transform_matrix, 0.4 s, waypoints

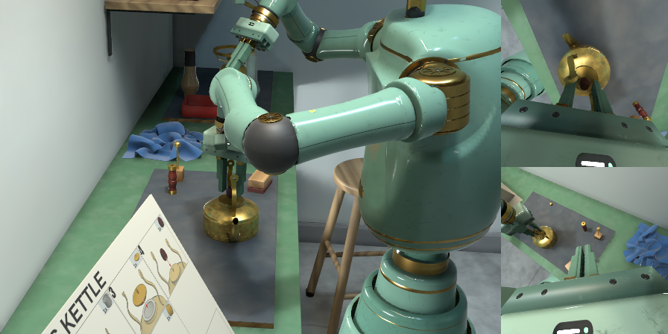R 461 -191 294, 49 45 -75, 67 -74 -1, 4. L 439 102 113, 0 -1 -100, 91 -41 0, 29. Base. Camera 360 1313 681, 3 -92 -39, -100 -5 4
right matrix: 0.554 0.673 0.490 0.461 0.498 -0.740 0.452 -0.191 0.667 -0.007 -0.745 0.294; gripper: 0.004
left matrix: 0.412 0.911 -0.004 0.439 0.911 -0.412 -0.005 0.102 -0.006 -0.001 -1.000 0.113; gripper: 0.029
base: 0.000 0.000 0.000

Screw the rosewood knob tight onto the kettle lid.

right gripper: 0.007
left matrix: -0.491 0.871 -0.008 0.439 0.871 0.490 -0.007 0.102 -0.003 -0.010 -1.000 0.112
